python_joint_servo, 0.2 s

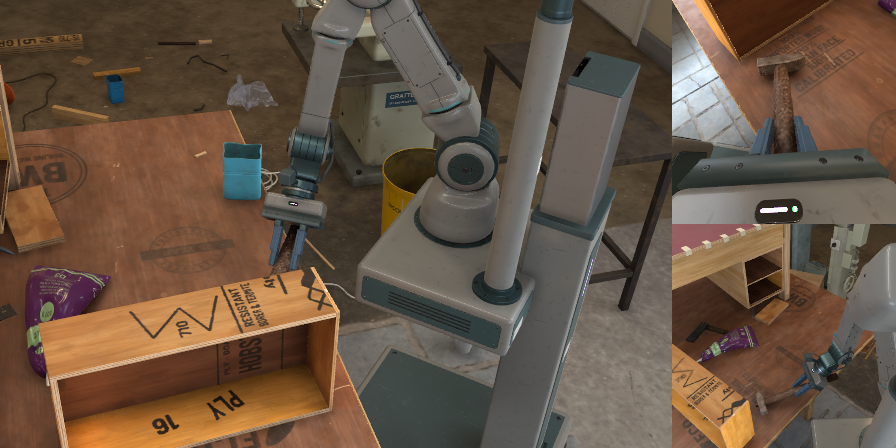R joints -17 28 4 144 89 41 13, 301 256 57, -16 67 -72, 98 22 -1, 29. Torso joints 451. Camera -342 1425 1137, 34 -73 -59, -89 -46 6
arm.servo_j([-0.299, 0.481, 0.076, 2.521, 1.548, 0.718, 0.221])
arm.gripper.move(0.029)
torso.move(0.451)

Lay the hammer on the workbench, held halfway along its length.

arm.servo_j([-0.290, 0.409, 0.074, 2.522, 1.470, 0.751, 0.320])
arm.gripper.move(0.000)
